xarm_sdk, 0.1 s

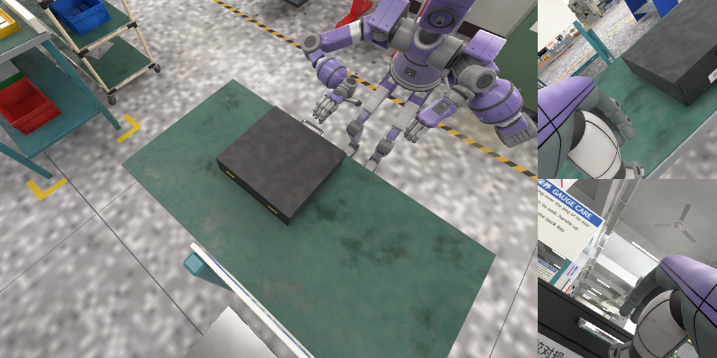R 589 -144 88, 89 -1 -46, 46 -2 89, 32, tips 15 23 125, 21 70 126, 4 70 125, -13 71 121. L 519 168 193, 14 -4 -99, -96 25 -14, 26, tips 15 -26 124, 21 -67 125, 4 -67 125, -13 -68 122. Base. Camera 1249 148 919, -34 -30 -89, -65 76 -1
right.set_servo_cartesian([589.0, -144.3, 88.0, 117.2, -0.5, 89.1])
right.set_gripper_position(286)
right.move_thumb(14.5, 23.1, 124.6)
right.move_index(20.8, 70.5, 125.7)
right.move_middle(4.0, 70.4, 125.3)
right.move_ring(-12.6, 70.7, 121.3)
left.set_servo_cartesian([518.8, 168.0, 193.0, -171.8, 0.0, -104.8])
left.set_gripper_position(232)
left.move_thumb(14.8, -26.0, 124.2)
left.move_index(20.9, -67.2, 125.3)
left.move_middle(3.8, -67.2, 125.0)
left.move_ring(-12.7, -67.9, 121.8)
base.move(0.0, 0.0, 0.0)

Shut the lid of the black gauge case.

right.set_servo_cartesian([573.2, -150.1, 111.5, 124.4, -0.1, 89.0])
right.set_gripper_position(285)
right.move_thumb(14.5, 23.3, 124.6)
right.move_middle(4.1, 69.7, 125.3)
right.move_ring(-12.4, 70.2, 121.6)
left.set_servo_cartesian([518.9, 168.2, 193.0, -171.8, 0.0, -104.8])
left.set_gripper_position(234)
left.move_thumb(14.8, -26.3, 123.9)
left.move_index(20.5, -67.4, 125.0)
left.move_middle(4.4, -66.8, 125.3)
left.move_ring(-12.3, -68.0, 121.1)
